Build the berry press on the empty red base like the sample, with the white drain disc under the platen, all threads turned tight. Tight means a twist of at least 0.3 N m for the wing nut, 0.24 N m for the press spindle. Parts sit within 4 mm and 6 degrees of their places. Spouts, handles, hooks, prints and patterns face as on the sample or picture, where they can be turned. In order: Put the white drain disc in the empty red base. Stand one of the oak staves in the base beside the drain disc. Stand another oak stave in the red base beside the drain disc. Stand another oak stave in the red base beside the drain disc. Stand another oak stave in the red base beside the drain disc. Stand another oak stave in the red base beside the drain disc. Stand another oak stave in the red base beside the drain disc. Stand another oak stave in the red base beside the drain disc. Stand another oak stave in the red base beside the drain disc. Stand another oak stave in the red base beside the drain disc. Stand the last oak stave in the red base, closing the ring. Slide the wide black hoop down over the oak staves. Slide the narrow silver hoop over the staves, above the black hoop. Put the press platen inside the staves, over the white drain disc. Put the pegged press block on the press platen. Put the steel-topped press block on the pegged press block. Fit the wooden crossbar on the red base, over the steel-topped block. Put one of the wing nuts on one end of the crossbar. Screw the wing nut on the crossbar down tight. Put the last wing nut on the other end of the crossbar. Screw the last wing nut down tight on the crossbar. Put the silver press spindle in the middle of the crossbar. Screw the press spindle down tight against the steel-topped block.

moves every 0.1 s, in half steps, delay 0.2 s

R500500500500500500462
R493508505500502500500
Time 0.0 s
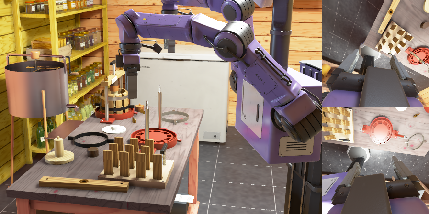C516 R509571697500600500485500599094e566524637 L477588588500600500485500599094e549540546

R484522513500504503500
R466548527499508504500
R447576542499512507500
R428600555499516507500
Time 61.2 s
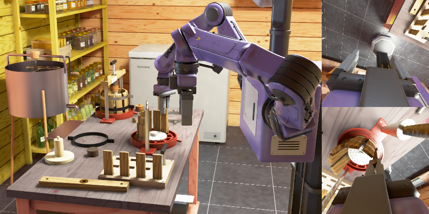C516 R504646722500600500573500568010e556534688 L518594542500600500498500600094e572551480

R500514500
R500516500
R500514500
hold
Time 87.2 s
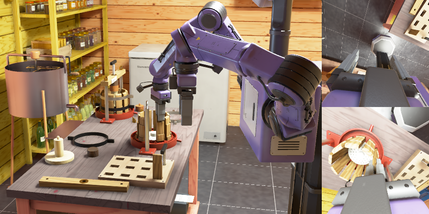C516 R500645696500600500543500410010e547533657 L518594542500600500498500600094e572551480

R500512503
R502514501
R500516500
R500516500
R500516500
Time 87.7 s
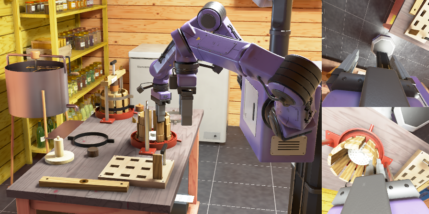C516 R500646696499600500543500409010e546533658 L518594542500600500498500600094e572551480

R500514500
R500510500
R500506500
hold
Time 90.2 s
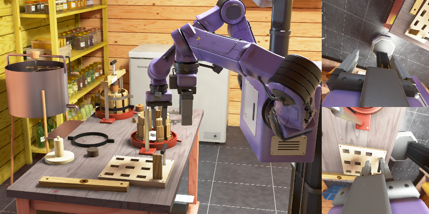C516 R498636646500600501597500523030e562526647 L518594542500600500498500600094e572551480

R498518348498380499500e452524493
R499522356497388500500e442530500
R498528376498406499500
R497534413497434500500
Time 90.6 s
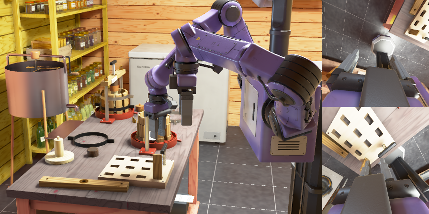C516 R498638622500600501561499579030e557529645 L518594542500600500498500600094e572551480

R500534449497460500500
R500522477
hold
hold
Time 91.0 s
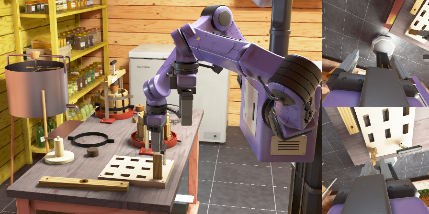C516 R497643605500600501522499598030e549534643 L517594542500600500498500600094e572551480

hold
hold
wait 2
R502518501
R500534503
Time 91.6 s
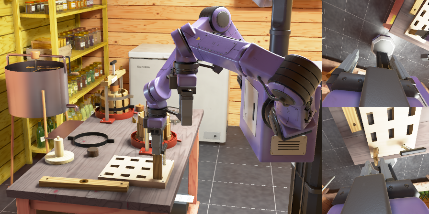C516 R497644604500600500519500598030e548534643 L517594542500600500498500600094e572551480

R500548503
R499548502
R500534500
R500518500500500500470
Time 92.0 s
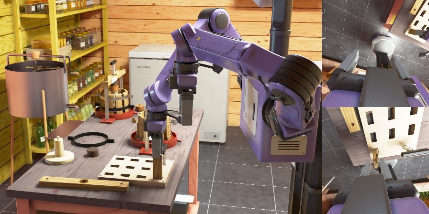C516 R497649604500600500519500598030e546536641 L518594542500600500498500600094e572551480

hold
hold
hold
R500496500
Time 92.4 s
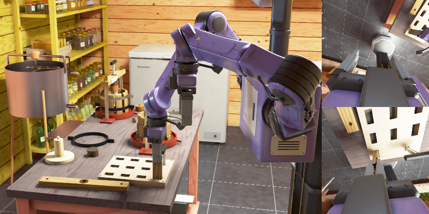C516 R497653604500600500519500598010e544538640 L518594542500600500498500600094e572551480

R500480500
R502454501
R500414503500498500500
R502380507500494500500
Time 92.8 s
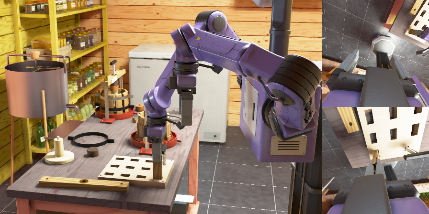C516 R497652604500600500519500598010e544538640 L517594542500600500498500600094e572551480

R504354518500482500500
R507342536500466500500
R512346563501440498500e553460613
R516360586501416498500
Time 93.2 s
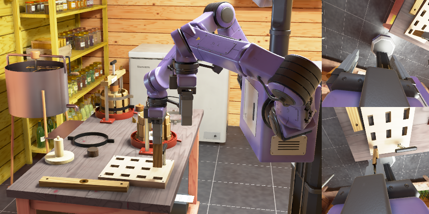C516 R498633606499600500514500599010e552531646 L518594542500600500498500600094e572551480

R520390610501394498500e522502675
R523416623501382498500e499542708
R519440630501376498500e491572712
R515454632501374498500e491594695
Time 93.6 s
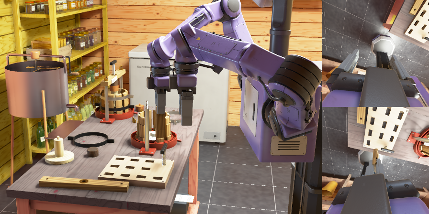C516 R501609622500600500460500592010e560527675 L518594542500600500498500600094e572551479

R507462633500374500500e502600662
R502464629502372501500e511598634
R494464627502372501500e517592608
R488464628503372500500e520582585
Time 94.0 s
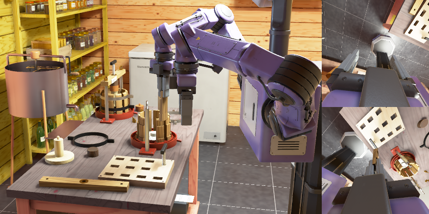C516 R503602640500600499414501551010e559538699 L517594542500600500498500600094e572551479

R479464626503372500500e516576566
R472466626503372500500
R465472625502372501500
R459482626503374500500
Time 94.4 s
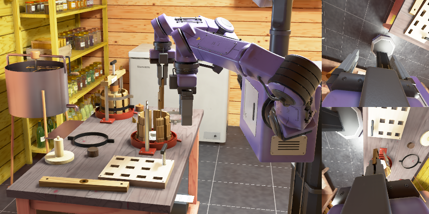C516 R501596661500600499402500482010e562552715 L518594542500600500498500600094e572551479

R457518622501376498500
R458560615501384498500
R464608597500402500500
R473640576500424500500
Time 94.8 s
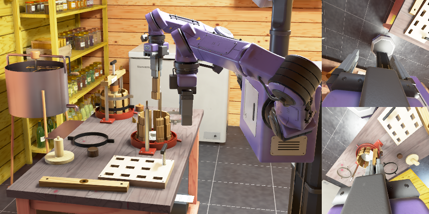C516 R495595680500600500436500423010e564562721 L518594542500600500498500600094e572551480

R482662552502448501500
R490668533502464501500
R494666518502478501500
R497652510500486500500
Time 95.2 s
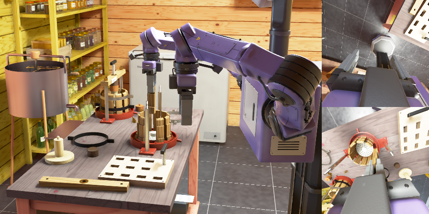C516 R490616693501600500473500404010e565576727 L517594542500600500498500600094e572551480

R498626506
R500594503
R502556501
hold
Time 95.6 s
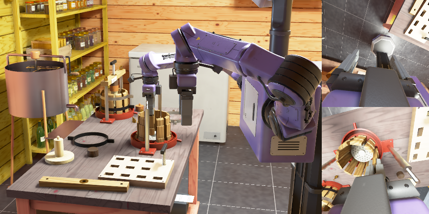C516 R489640695501600500481500402010e566583729 L517594542500600500498500600094e572551480

hold
hold
hold
hold
hold
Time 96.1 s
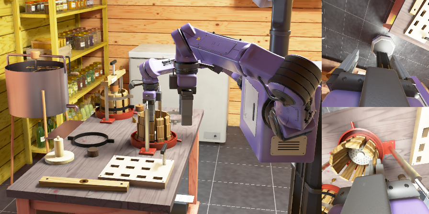C516 R490645695500600500481500402010e566585729 L517594542500600500498500600094e572551480

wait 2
R500502500
R498508499
R498512499499500502500
R500514497
R501514498
R501514498
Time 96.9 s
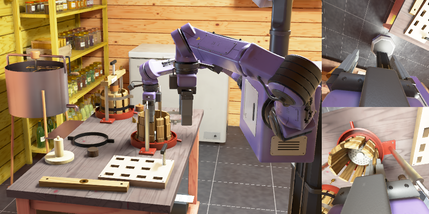C516 R489646695500600500481500402010e566585729 L517594542500600500498500600094e572551480

R500514500
R500514500
R500512500
hold
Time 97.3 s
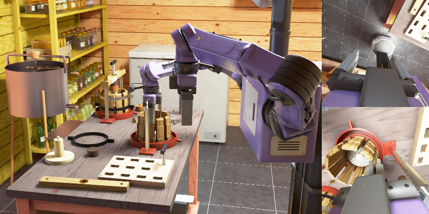C516 R490649694500600500481500402010e566585729 L518594542500600500498500600094e572551480

hold
hold
R500500500500500500517
hold
hold
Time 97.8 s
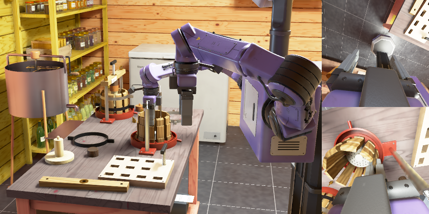C516 R490650694500600500481500402010e566585729 L518594542500600500498500600094e572551480

hold
R500498500
R500480500
R501458498
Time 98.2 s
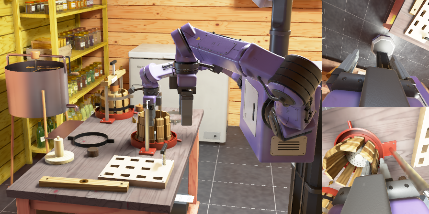C516 R490650694500600500481500402027e566585729 L518594542500600500498500600094e572551480

R517422488500504500500
R540394473500506500500
R569376455500512500500
R589372443501514498500
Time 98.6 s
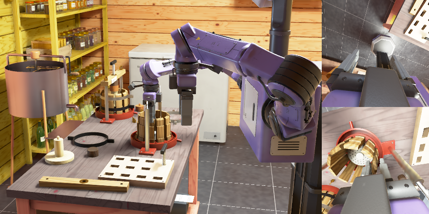C516 R490645694500600500481500402027e566585729 L517594542500600500498500600094e572551480

R601372434501516498500
R605374432501518498500
R605380432501518498500
R599392436500518497500
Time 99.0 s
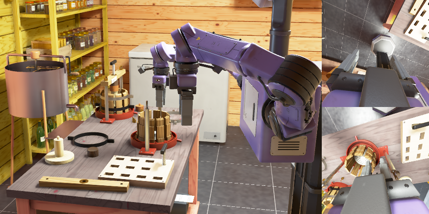C516 R502624686499600500474500403027e572583730 L518594542500600500498500600094e572551480

R583422446500514497500
R563454458500510497500
R540482475
hold
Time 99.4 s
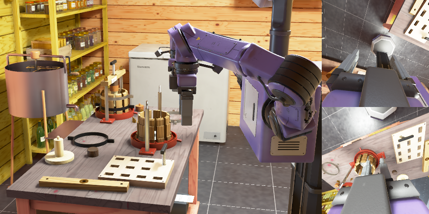C516 R518606675499600500465500406027e575580730 L518594542500600500498500600094e572551480

hold
R501500498
hold
hold
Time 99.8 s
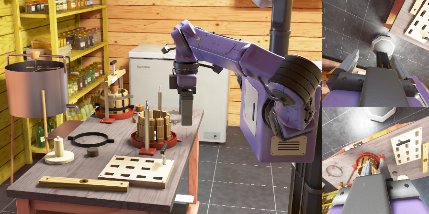C516 R523604672500600500463500407027e576579730 L517594542500600500498500600094e572551480

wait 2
B499500496
B497500489
B495500479
B493500469
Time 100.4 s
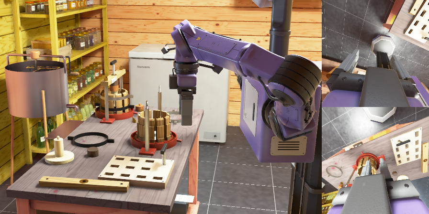C516 R523604672500600500462500407027e576579730 L517594542500600500498500600094e572551480

R503500502 B491500460
L500500503 B489501451
R503500502500502500500 B487501443
B485501436
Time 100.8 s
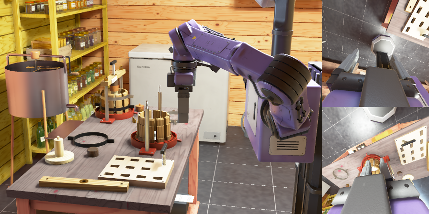C516 R531604678500600500456500410027e588579732 L516594549500600500506500600094e566551483

B483501431
L502498501 B482501425
B481501420
B480502415
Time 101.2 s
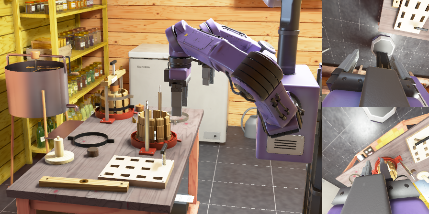C516 R552604690500600500440500420027e617579733 L514594565500600500523500597094e552551491

B479502412
B479502410
R503498500 B479502411
B479502411
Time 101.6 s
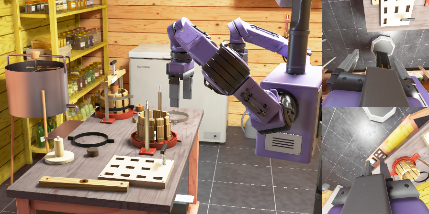C516 R582604699500600500423500436027e656579726 L517594587500600500545500590094e537551506

B479502412
B480502414
B480502416
B481502421
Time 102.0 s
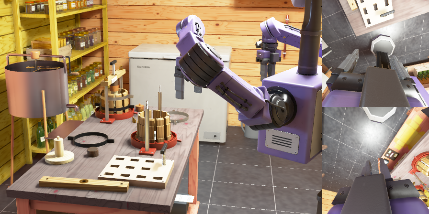C516 R616604701500600500410500456027e694579710 L525594608500600500565500576094e525551525

B482502426
R498500499 B484501432
B486501439
B488501446
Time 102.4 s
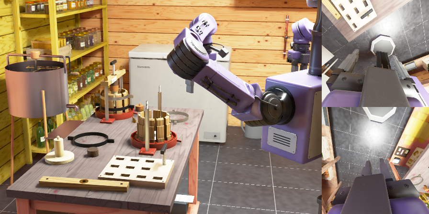C516 R646604696500600500403500477027e724579687 L537594625500600500580500560094e518551544

B489501453
R497500500 L498500499 B491501461
B493501471
L497500498 B496501481
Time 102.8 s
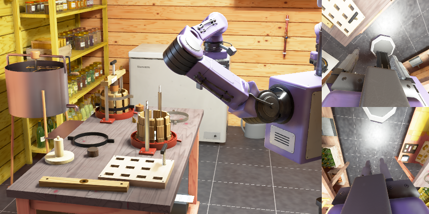C516 R666604688500600500400500493027e741579667 L547594635500600500589500546094e516551558

R496500502 B498501490
R496500502500498500500 B503501496
B510501498
B521501496
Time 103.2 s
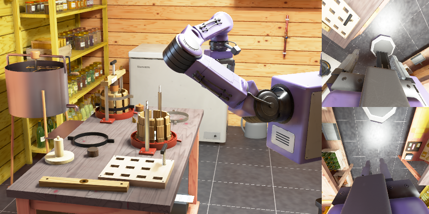C516 R673604684500600500400500499027e747579659 L551594638500600500591500541094e515551563

B531500493
B541500489
B550500488
B558500488
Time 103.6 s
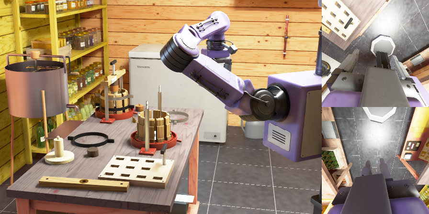C516 R670603690500600501400500498027e744579666 L548593644500600501591500541094e512551569

B564499486
B569499485
B573499486
B575498487
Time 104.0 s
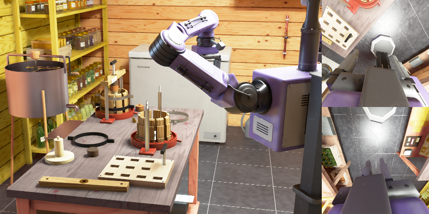C516 R664604710500600500400500500027e737579683 L541594666500600500592500539094e503551592

B576498486
B575498488
L501500498 B573499491
B569499491
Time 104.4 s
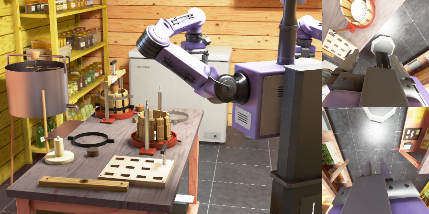C516 R656604736500600500400500503027e729579706 L532594697500600500593500536094e492551624

B564499492
B557499492
B549499493
B541499495
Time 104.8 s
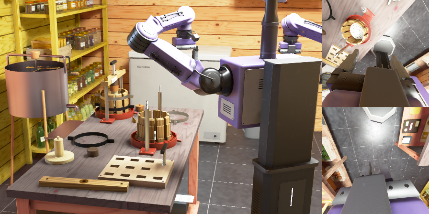C516 R649604761500600500400500506027e721579730 L524594725500600500594500533094e482551653

B532499497
B522499499
B511499501
B503499506
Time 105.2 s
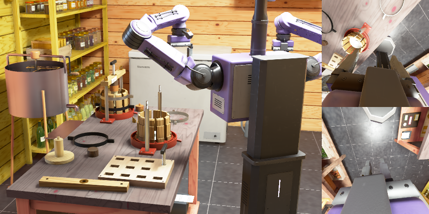C516 R645604777500600500400500508027e717579744 L520594743500600500595500532094e477551672

B499499518
B499499534
R497500500 L497500498 B500499549
R495500503 B500499562
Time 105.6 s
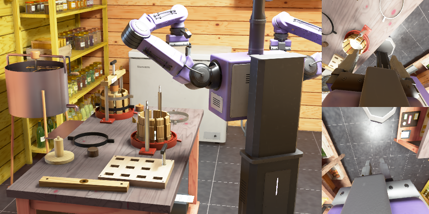C516 R643604780500600500400500506027e715579748 L518594744500600500594500533094e476551672

R495500503 B500499571
B500499578
B500499579
B500499578
